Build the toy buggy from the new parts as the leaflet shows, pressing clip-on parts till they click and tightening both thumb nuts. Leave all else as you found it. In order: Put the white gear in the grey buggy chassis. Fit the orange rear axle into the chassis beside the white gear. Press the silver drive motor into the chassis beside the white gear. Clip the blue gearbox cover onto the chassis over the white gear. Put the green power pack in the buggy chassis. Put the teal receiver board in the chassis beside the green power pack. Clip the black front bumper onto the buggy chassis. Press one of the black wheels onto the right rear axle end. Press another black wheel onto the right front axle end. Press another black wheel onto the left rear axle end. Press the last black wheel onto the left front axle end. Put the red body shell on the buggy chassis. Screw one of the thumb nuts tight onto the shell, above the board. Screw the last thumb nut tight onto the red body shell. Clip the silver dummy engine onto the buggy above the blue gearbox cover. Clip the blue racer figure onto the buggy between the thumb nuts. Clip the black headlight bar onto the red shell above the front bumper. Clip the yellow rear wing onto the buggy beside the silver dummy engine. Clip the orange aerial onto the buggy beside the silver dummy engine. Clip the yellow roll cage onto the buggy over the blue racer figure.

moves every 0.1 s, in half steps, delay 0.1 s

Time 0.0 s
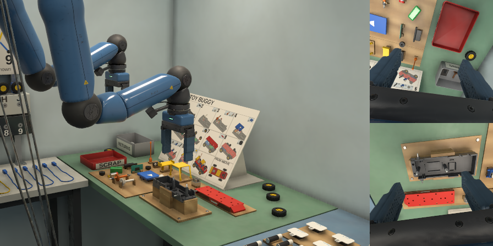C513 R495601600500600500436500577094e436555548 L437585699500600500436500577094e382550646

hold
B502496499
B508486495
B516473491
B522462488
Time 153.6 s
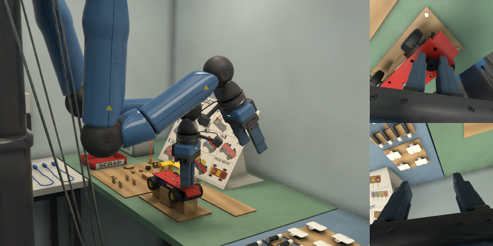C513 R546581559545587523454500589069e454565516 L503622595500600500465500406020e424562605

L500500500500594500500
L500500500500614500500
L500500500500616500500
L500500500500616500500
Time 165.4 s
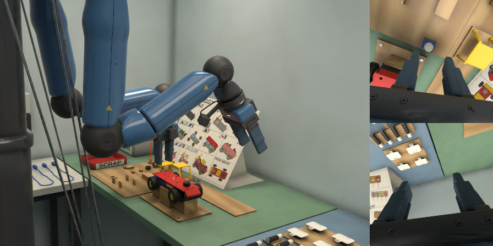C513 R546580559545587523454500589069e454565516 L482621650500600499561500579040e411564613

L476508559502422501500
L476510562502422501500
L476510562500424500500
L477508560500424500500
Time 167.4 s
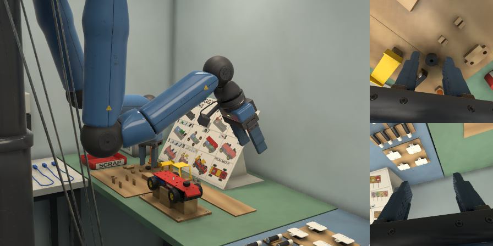C513 R546580559545587523454500589069e454565516 L467639691500600500410500543040e418560631

L500514500
hold
hold
L498500499500500500460
hold
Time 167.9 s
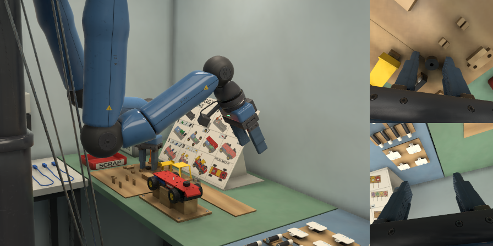C513 R546580559545587523454500589069e454565517 L467642691500600500410500543040e419560631

hold
hold
hold
hold
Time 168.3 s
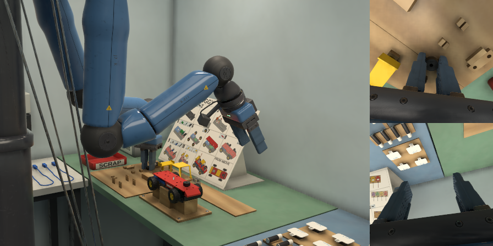C513 R546581559545587523454500589069e454565516 L467642691500600500410500543021e419560631

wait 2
L500480500
L501462498
L503454492500498500500
L504454481500492500500
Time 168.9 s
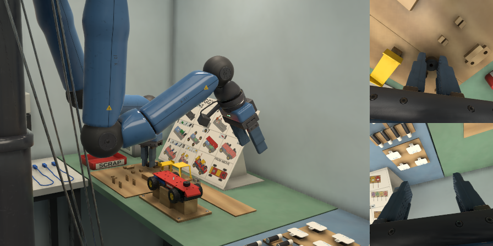C513 R546581559545587523454500589069e454565517 L467638691500600500410500543021e418561630

L514460451500474500500
L526470417500454500500
L533472402500446500500
L532474399500444500500
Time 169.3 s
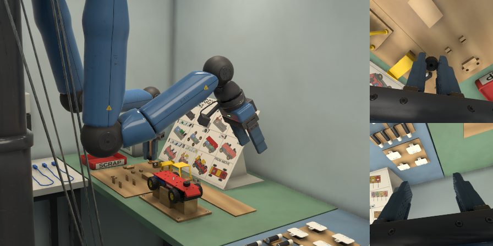C513 R546581559545587523454500589069e454565517 L470629680500600500403500524021e415563623

L532474399498442499500
L534474398498442499500
L532474399498444499500
L532476399497444500500
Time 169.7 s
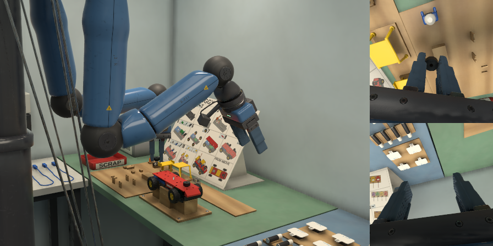C513 R546581559545587523455500589069e454565516 L477623658500600501402500481021e410564614

L534474398497442500500
L534474398498442499500
L534474398498442499500
L534474398498444499500
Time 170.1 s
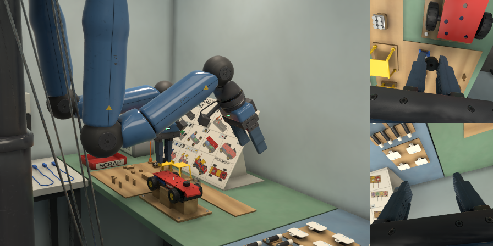C513 R546581559545587523454500589069e454565517 L484617636500600501419500442021e408565611

L532474399498444499500
L531478408497448500500
L522498434497464500500
L513518462500480500500
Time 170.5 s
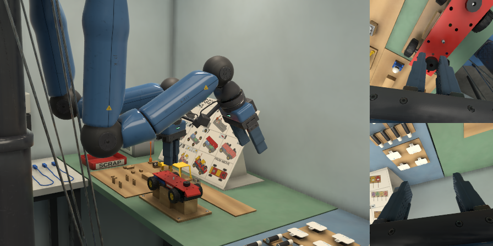C513 R546580559545587523454500589069e454565517 L491611614500600500450500414021e412564609

L506526485
L502522497498498499500
hold
hold
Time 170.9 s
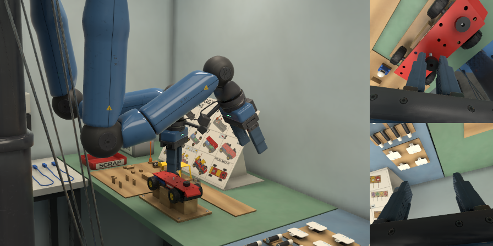C513 R546581559545587523454500589069e454565517 L493616609500600500458500409021e413564608

L500500500
hold
hold
L500504500
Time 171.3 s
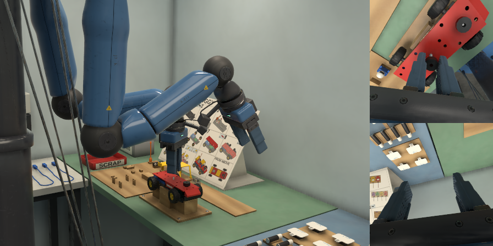C513 R546581559545587523454500589069e454565516 L493616609500600500458500409021e413564608

L500508500500502500500
L499510502
L499512502500502500500
L500512500
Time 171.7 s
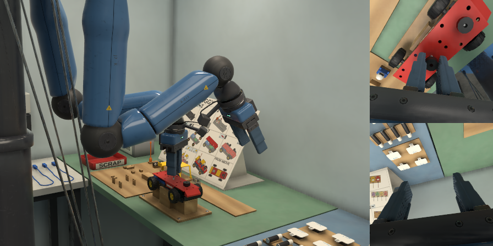C513 R546580559545587523454500589069e454565516 L493618609500600500457500410021e413564608

L500510500
L500510500
L500510500
L500508500
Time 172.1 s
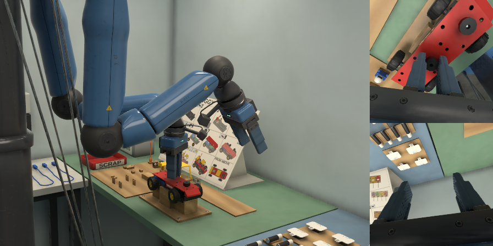C513 R546581559545587523454500589069e454565516 L493621609500600500456500410021e413564608

hold
hold
hold
L500502500500548500500
L500502500502596501500
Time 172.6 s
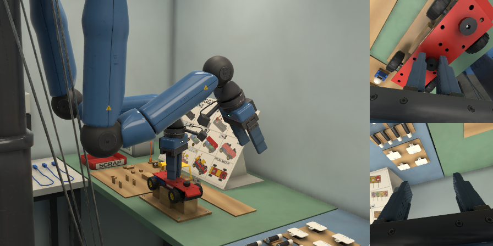C513 R546580559545587523454500589069e454565516 L493621609500600500456500410021e413564608

L500502500502610501500
L500502500500612500500
L500502500500614500500
L500502500500612500500
